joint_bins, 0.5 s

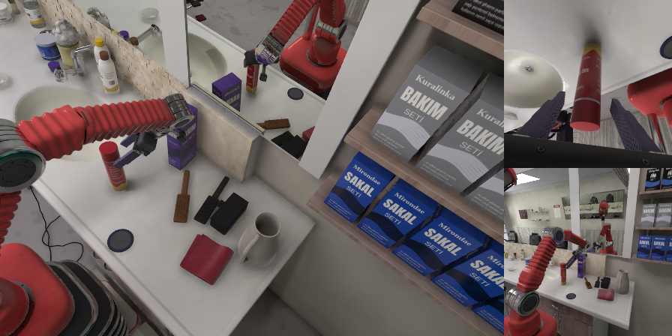R joints 4 29 82 27 99 43, 521 86 1039, -42 49 -77, -77 -64 1, 80. Camera 203 -542 1853, 56 28 -78, 62 -77 17

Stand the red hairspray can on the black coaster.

125 126 140 129 118 126 159
